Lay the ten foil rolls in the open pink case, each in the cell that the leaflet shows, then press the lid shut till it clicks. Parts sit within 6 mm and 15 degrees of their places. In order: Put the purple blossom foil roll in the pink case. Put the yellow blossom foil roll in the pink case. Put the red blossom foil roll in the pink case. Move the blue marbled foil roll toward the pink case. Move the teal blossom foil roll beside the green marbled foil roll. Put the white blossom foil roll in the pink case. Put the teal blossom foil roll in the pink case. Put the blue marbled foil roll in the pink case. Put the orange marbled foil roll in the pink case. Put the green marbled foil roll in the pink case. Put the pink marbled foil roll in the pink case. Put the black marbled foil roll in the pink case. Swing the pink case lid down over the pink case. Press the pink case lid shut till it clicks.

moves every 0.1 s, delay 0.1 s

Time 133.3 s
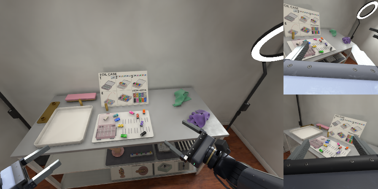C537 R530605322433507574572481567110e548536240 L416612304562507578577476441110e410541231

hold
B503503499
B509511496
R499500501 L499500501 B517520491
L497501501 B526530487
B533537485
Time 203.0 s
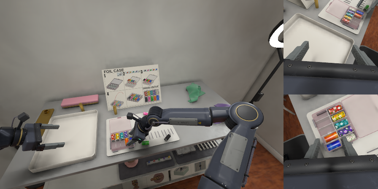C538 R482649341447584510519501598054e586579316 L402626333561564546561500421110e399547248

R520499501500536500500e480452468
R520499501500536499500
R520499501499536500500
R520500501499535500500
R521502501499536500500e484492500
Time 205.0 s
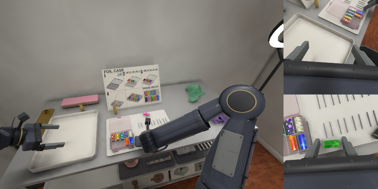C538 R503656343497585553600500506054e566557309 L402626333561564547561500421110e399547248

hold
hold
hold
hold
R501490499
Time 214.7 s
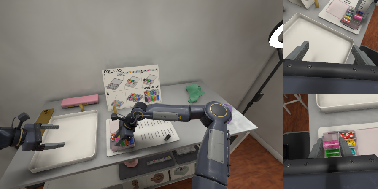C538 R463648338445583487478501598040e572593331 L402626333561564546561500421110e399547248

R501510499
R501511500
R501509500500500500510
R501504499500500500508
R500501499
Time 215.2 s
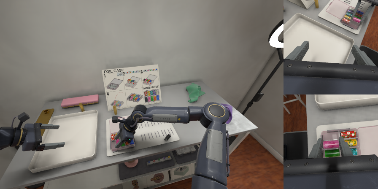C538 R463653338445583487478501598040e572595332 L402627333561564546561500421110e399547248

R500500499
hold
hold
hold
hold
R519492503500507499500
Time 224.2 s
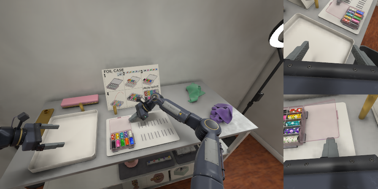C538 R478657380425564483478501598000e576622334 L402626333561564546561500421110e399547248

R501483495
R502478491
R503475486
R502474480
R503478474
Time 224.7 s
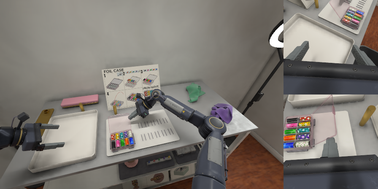C538 R478647376425564483478500598000e579617332 L402626333561564546561500421110e399547248

R504483470
R506490468
R507496469
R507501473
R506505476
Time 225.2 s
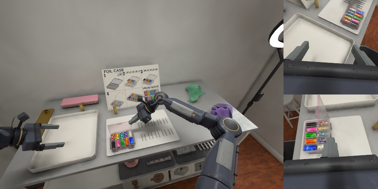C538 R481641360425564483478500598000e588611327 L402626333561564546561500421110e399547248

R505507479
R503507482500500499500
R499505479501500496500
R494503474502500493500
R487504472502500490500
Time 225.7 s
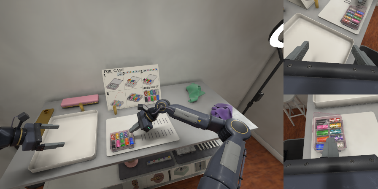C538 R481644348428567484479500598000e594610322 L402626333561564546561500421110e399547248

R483506473502500489500
R482507477503499490500
R485508484502500492500
R489508490502500493500
R493507494501500495500
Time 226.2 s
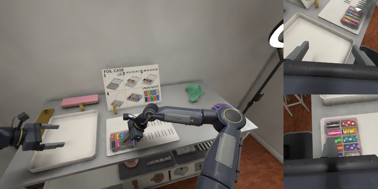C538 R473648337441580487479501598000e584596326 L402626333561564546561500421110e399547248

R497504497
hold
R501499499501500500500
hold
hold
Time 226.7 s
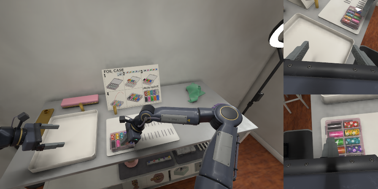C538 R471650336444582488479500598000e580593327 L402626333561564546561500421110e399547248

hold
R500502500
R500504500
R501505499
R501504499
R501504499
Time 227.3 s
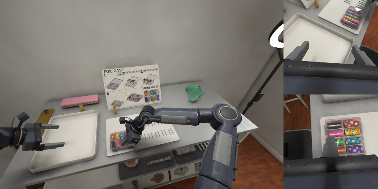C538 R471652336444582488479500598000e580594327 L402626333561564546561500421110e399547248

R501505499
R500504499
R500506499
R500499499
hold
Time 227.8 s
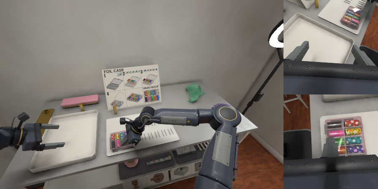C537 R471653336443582488479500598000e580594328 L402626333561564547561500421110e399547248

R500500499
hold
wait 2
R500493499
R502486499499500500540
R511482499500504500540
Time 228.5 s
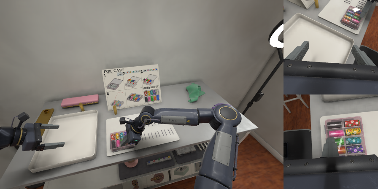C538 R471651336444582488479500598000e580594327 L402626333561564546561500421110e399547248

R522480499500508500540
R531476498500511500540
R536473498500513500540
R537473498500513500540
R536474498500513500540
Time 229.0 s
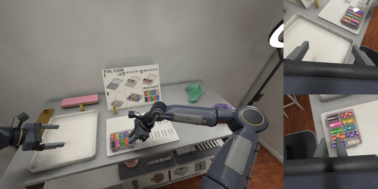C538 R484640335443582497494500600032e592584314 L402626333561564546561500421110e399547248

R532477498500511500534
R524482498499508500500
R513490499499505500500
R504497499
hold
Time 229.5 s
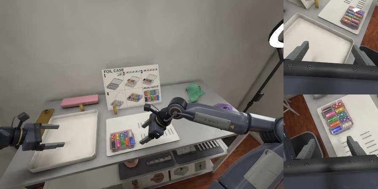C537 R498629335443582507513501599080e602577297 L402626333561564546561500421110e399547248

hold
hold
hold
hold
hold
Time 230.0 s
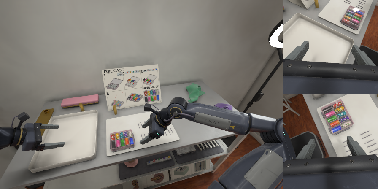C538 R498629335443582506513501599080e602577297 L402626333561564546561500421110e399547248

hold
hold
hold
hold
hold
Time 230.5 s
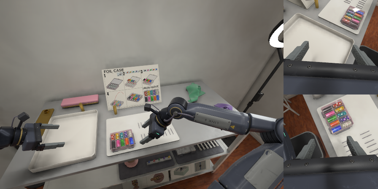C538 R498629335443582506513501599080e602577297 L402626333561564546561500421110e399547248

done
